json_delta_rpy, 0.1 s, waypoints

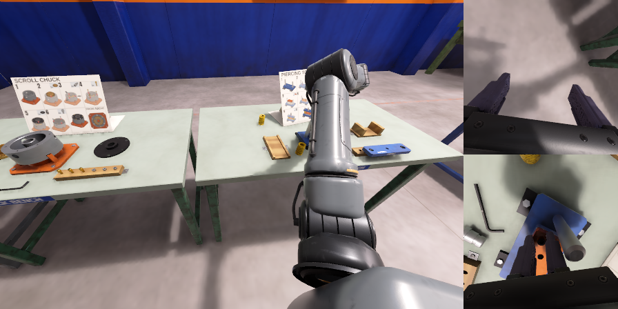R -37 -823 953, 0 0 -100, 88 -47 0, 20. L 503 96 635, 23 -25 -94, -36 -92 16, 94. Base. Head -73 43. Camera 184 -79 1396, 21 -70 -68, -96 -29 0

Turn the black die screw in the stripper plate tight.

{"right": {"position": {"x": -1.0, "y": -0.1, "z": -0.4}, "rotation": {"roll": 0.0, "pitch": 0.0, "yaw": -0.4}, "grip": 0.00}, "left": {"position": {"x": 0.1, "y": 0.0, "z": 0.2}}, "base": {"forward": 0.4, "left": 0.1, "turn_left": 0.0}, "head": {"pan": 0.1, "tilt": 0.1}}
